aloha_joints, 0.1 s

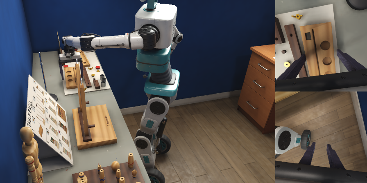R joints -29 41 -37 82 -164 35 -142, 71 -340 486, 0 0 -100, 0 -100 0, 42. L joints 83 10 -103 55 -87 74 -15, 572 83 837, 0 0 -100, 87 49 0, 115. Torso joints 397. Base. Camera -175 1515 1728, 17 -83 -54, -98 -22 3
[1.445, 0.172, -1.806, 0.958, -1.524, 1.290, -0.262, 0.90, -0.512, 0.709, -0.642, 1.431, -2.854, 0.614, -2.473, 0.33, 0.397, 0.000, 0.000, 0.000]

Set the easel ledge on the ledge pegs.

[1.446, 0.175, -1.807, 0.968, -1.526, 1.288, -0.254, 0.90, -0.512, 0.709, -0.642, 1.431, -2.854, 0.614, -2.473, 0.33, 0.397, 0.000, 0.000, 0.000]
